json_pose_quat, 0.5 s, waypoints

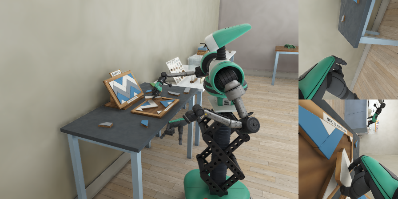R 498 -380 75, 67 13 -73, -19 98 0, 28, tips 15 17 124, 15 75 125, 7 45 62, -10 42 56, -22 42 51. L 360 436 113, 33 55 -76, -86 51 0, 72, tips 15 12 123, 15 -105 124, 6 -43 74, -10 -40 66, -22 -39 60. Base. Camera 392 1572 773, 7 -94 -35, -100 -6 -3
{"right": {"position": [0.498, -0.380, 0.075], "rotation": [0.363, -0.087, 0.927, 0.035], "gripper": 0.028, "thumb": [0.015, 0.017, 0.124], "index": [0.015, 0.075, 0.125], "middle": [0.007, 0.045, 0.062], "ring": [-0.010, 0.042, 0.056], "little": [-0.022, 0.042, 0.051]}, "left": {"position": [0.360, 0.436, 0.113], "rotation": [0.299, -0.464, 0.816, 0.169], "gripper": 0.072, "thumb": [0.015, 0.012, 0.123], "index": [0.015, -0.105, 0.124], "middle": [0.006, -0.043, 0.074], "ring": [-0.010, -0.040, 0.066], "little": [-0.022, -0.039, 0.060]}, "base": [0.000, 0.000, 0.000]}

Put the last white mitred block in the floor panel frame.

{"right": {"position": [0.446, -0.454, 0.059], "rotation": [0.354, -0.170, 0.917, 0.067], "gripper": 0.013, "thumb": [0.017, 0.036, 0.121], "index": [0.017, 0.056, 0.121], "middle": [0.007, 0.044, 0.063], "ring": [-0.010, 0.043, 0.056], "little": [-0.021, 0.042, 0.051]}, "left": {"position": [0.360, 0.436, 0.112], "rotation": [0.300, -0.465, 0.816, 0.170], "index": [0.015, -0.106, 0.124], "little": [-0.021, -0.039, 0.060]}}
